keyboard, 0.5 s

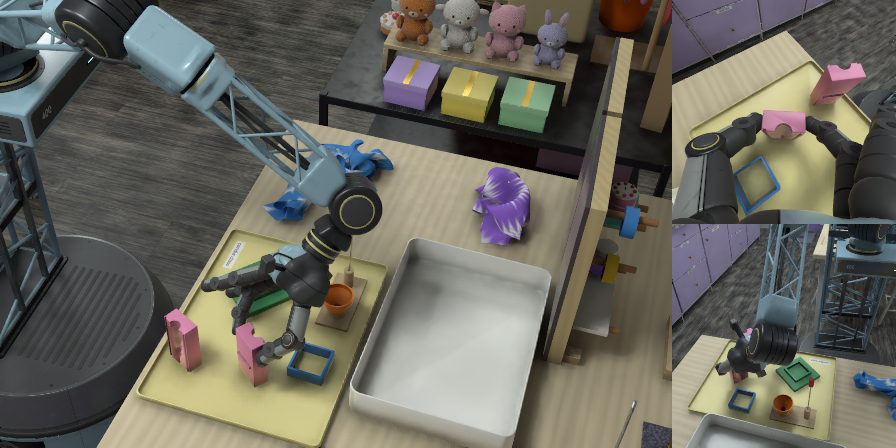R -109 1155 954, -57 73 -39, -57 -1 82, 51, tips 0 -39 176, 30 120 161, 0 35 178, -30 120 161. Base. Camera 2029, 1 69 73, 100 -2 0

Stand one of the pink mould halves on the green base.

> r24 w18 q6 x17 thumb 0 11 -2 index 0 -15 11 middle 0 -16 -5 ring 0 -15 11
